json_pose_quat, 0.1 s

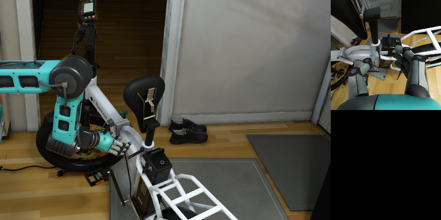R 560 35 804, 84 36 -41, 33 -93 -15, 40, tips 0 -29 122, 19 25 123, 0 26 123, -19 26 123. Camera 368 -1162 1612, 24 85 -48, 97 -22 9
{"arm": {"position": [0.560, 0.035, 0.804], "rotation": [0.155, -0.835, -0.100, -0.519], "gripper": 0.040, "thumb": [0.000, -0.029, 0.122], "index": [0.019, 0.025, 0.123], "middle": [0.000, 0.026, 0.123], "ring": [-0.019, 0.026, 0.123]}}

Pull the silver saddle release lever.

{"arm": {"position": [0.549, 0.048, 0.864], "rotation": [0.137, -0.855, -0.112, -0.488], "gripper": 0.063, "thumb": [0.000, -0.042, 0.122], "index": [0.019, 0.038, 0.123], "middle": [0.000, 0.038, 0.123], "ring": [-0.019, 0.038, 0.123]}}
